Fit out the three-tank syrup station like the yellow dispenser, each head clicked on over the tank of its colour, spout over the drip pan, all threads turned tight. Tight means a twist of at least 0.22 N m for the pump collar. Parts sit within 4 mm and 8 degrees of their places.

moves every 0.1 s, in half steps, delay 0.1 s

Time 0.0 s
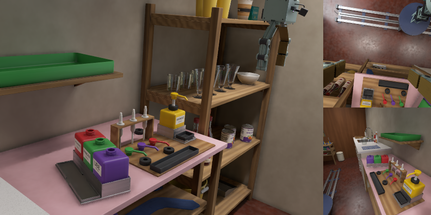C517 R602540534500600500437500422176e614395434

hold
B500496500
B500486500
B500473500
B500460500
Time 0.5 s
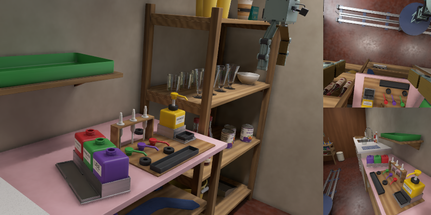C517 R606540538500600501437501422176e617395438

B500450500
B500444500
B500442500
B500444500
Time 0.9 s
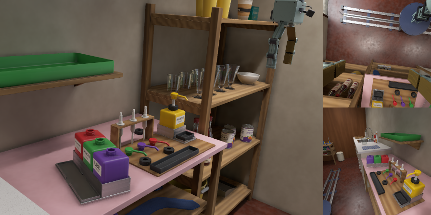C517 R620540556500600500437500422176e632395456

B500448500
B500457500
B500469500
B500482500
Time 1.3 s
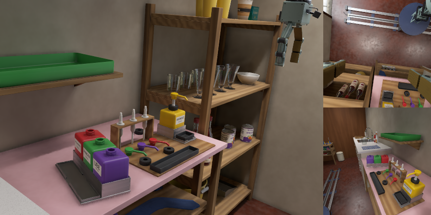C517 R632540571500600500437499422176e642395468

hold
hold
hold
hold
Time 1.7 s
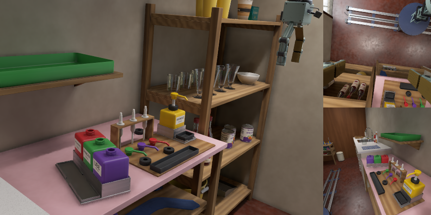C517 R633540572500600500437500422176e644395472

hold
hold
R467508499500500500460
R433518500500500500460
R405526501500500500460
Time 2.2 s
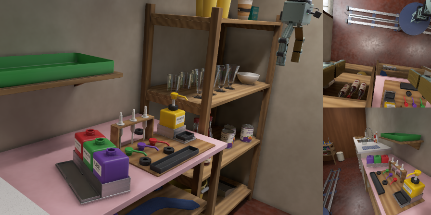C517 R631541572500600500437500422176e643395472

R398528500500500500460
R393528499500500500460
R390530499502500501472
R392528501
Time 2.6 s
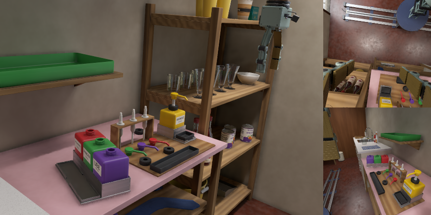C517 R607547572501600500437500422122e630400477

R393528499
R392530501
R393530499
R392528501
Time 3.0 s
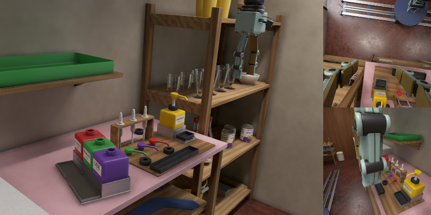C517 R584554572502600500437501422115e617405481

R392528501
R392528501
R393530499
R392530501
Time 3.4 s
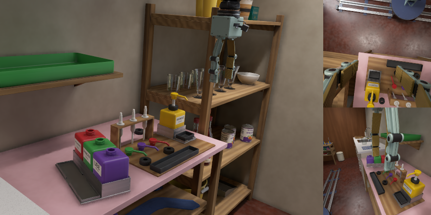C517 R561560572502600500437501422115e603413484

R392530501
R393528502
R393528502
R392530501
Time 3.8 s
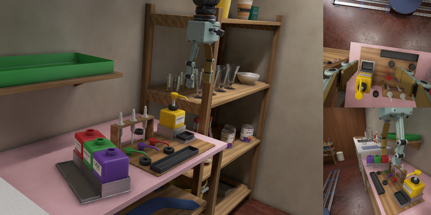C517 R538566572502600500437501422115e589422488

R395530500
R409526502
R428520501
R458510502
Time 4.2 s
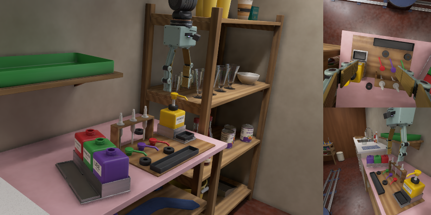C517 R517571572502600500437501422115e577432490

hold
R502498501
hold
hold
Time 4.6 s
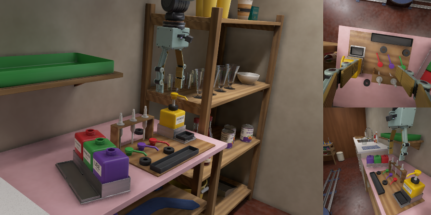C517 R513572572501600500437501422115e576433490

R502498501
R502498501
R502498501
hold
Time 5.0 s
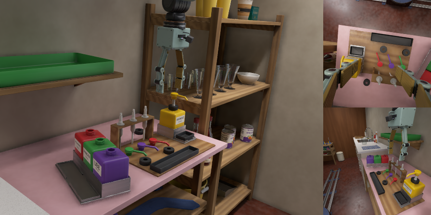C517 R513572572500600500437500422115e577432490

hold
hold
R476510473500504500500
R452520444500506500500
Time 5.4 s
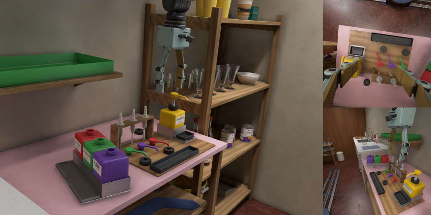C517 R512573571500600500436500423115e576432489

R437526424500508500500
R440526424500508500500
R438526424500508500500
R436528423498510499500
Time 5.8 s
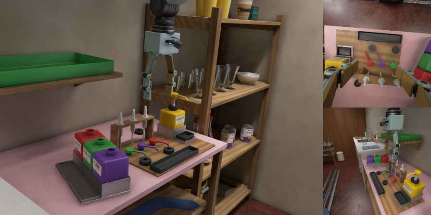C517 R501578557500600501432501427115e570432483

R437526424497510500500
R440526424499508502500
R439526423499508502500
R436526423499508502500
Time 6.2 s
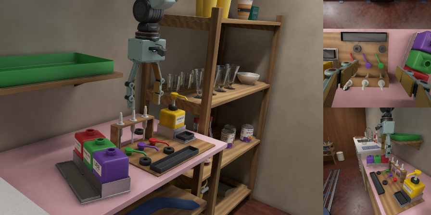C517 R485584538501600501426501432115e558433473

R437528424499510502500
R440526424499510502500
R437526424499508502500
R437528424499508502500
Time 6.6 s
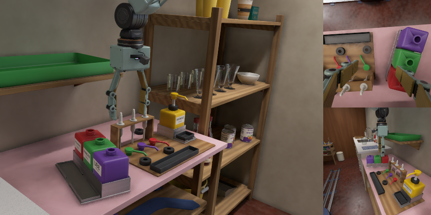C517 R474589524501600501422501437115e551435467

R437528424499508502500
R437526424499508502500
R441524430498508503500
R447522438498508503500
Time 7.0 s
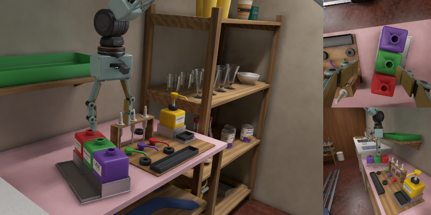C517 R460595508501600501418502442115e542440459

R470512461
hold
hold
hold
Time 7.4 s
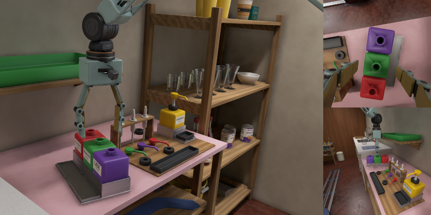C517 R455597501501600501417501445115e537442454

hold
hold
R500502500
hold
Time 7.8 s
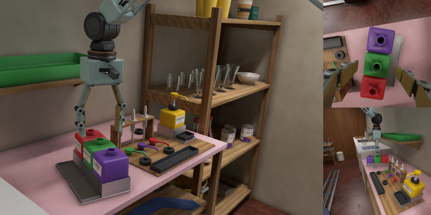C517 R455597501500600500417500444115e537442455

hold
hold
R496526502
R495556503
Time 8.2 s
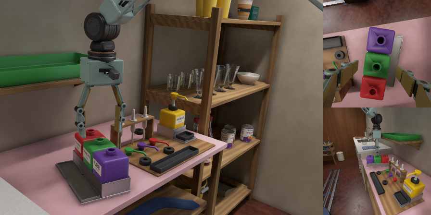C517 R455598501500600500417500444115e537442455

R495580503
R498580503
R499566502
R500550500
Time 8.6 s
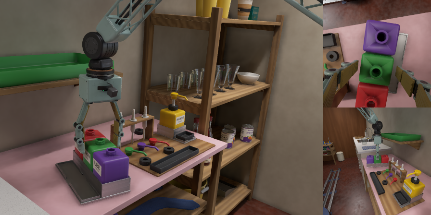C517 R454614502501600499417500444115e532451458

R501522498
R500506500
R500500500
hold
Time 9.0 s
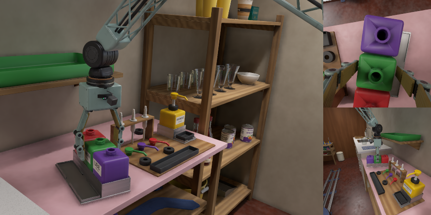C517 R454618502500600500417500444115e530455459

R500500500500502500460
R500500500500502500460
R500500500500500500460
hold
R500500500500500500460
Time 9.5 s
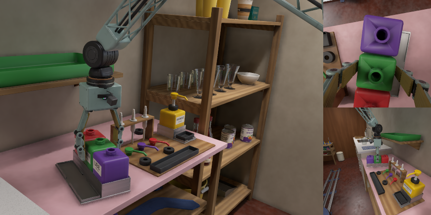C517 R454618502500600500416500445105e530455459

R497500498500500500460
R497500498500500500490
R497500498500500500490
R497500498500500500490
R497496498
R497490498
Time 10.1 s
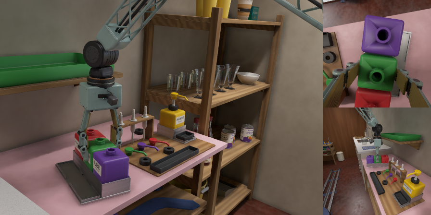C517 R454618502500600500416500445094e530455459

R499488494500502500500
R505486491500504500500
R511486483499510502500
R517484478499516502500
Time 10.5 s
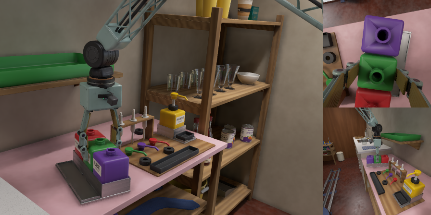C517 R455618501500600501415500447094e531453458

R523484475498518499500
R523482477497518498500
R517482483497516498500
R514480486498512496500
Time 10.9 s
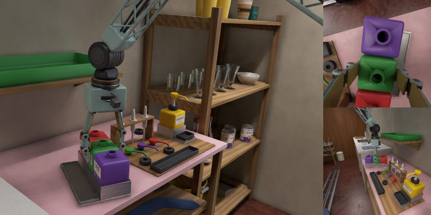C517 R458618498498600501411499454094e532450457

R507480491498508496500
R504482495
R498488499498502499500
R496494502498500499500
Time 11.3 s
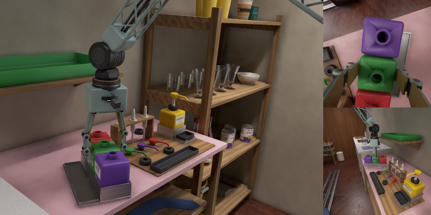C517 R459618497500600501410500457093e532449456

R496496502
hold
hold
R496496502500500500521
hold
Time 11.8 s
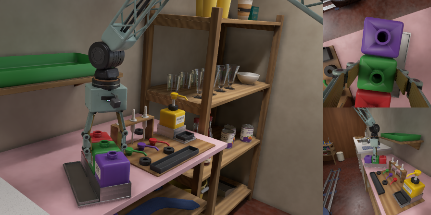C517 R459618497500600500410500457093e532450457

hold
hold
hold
hold
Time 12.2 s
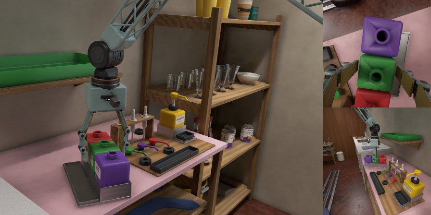C517 R459618497500600500410500457115e532450457

R500486500
R500464500
R500438500
R500422500
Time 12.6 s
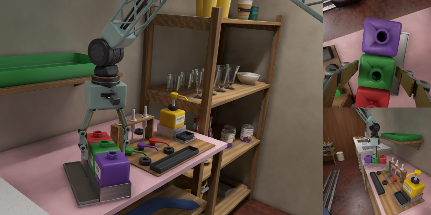C517 R459614497500600500410500457115e533448456

R502424501
R500434500
R500458500
R500482500
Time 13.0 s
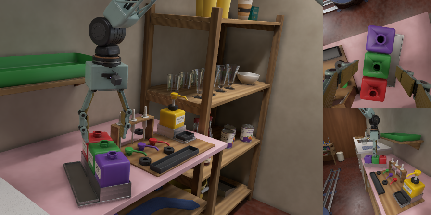C517 R459599497499600500410500457115e539439453

hold
hold
hold
R526500518500512500460
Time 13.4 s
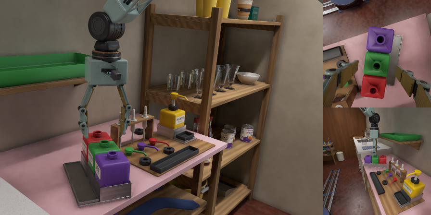C517 R459596497500600500410500457115e540438453

R554500541500528500460
R578502560500538500460
R586506566500544500460
R587518567500546500460
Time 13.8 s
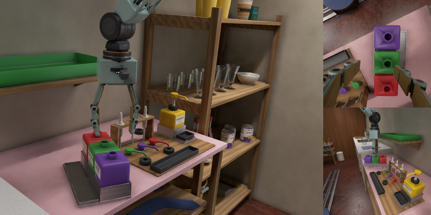C517 R469597504500600500404500473098e545435457

R588524566498548499460
R588530566500548497461
R588530566501546498500
R588530566501546498500
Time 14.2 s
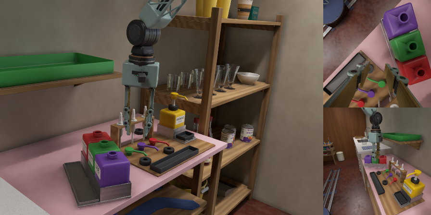C517 R488602519499600499400499509040e554433468

R587530567502546497500
R586530566501546496500
R585530563501546498500
R576528556501540498500
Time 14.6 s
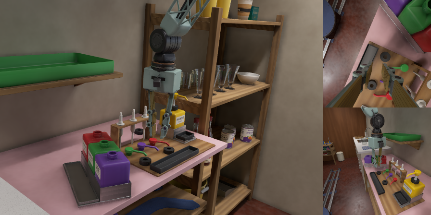C517 R509609534499600499411500546030e565435482

R560520543502532497500
R533510523502518497500
R511502509
hold
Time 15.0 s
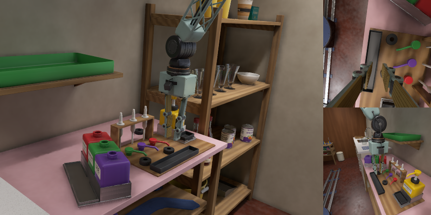C517 R519613542499600499422500563030e569436487

R497500500
hold
hold
R498500499
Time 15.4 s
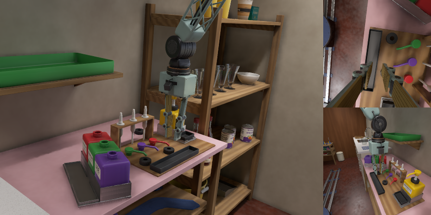C517 R519613542500600500422500563030e568436487

hold
hold
hold
R498520503
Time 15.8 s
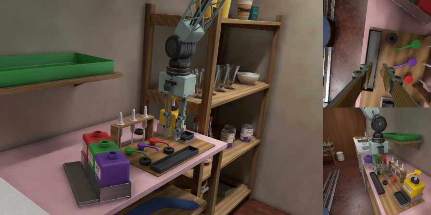C517 R519613542500600500422500563030e568436487

R495544506
R495564506
R499566502
R500552500
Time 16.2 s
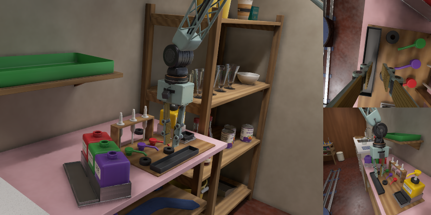C517 R518622543501600500422501562030e565442490

R500538500
R501528498
R501526498
R500516500
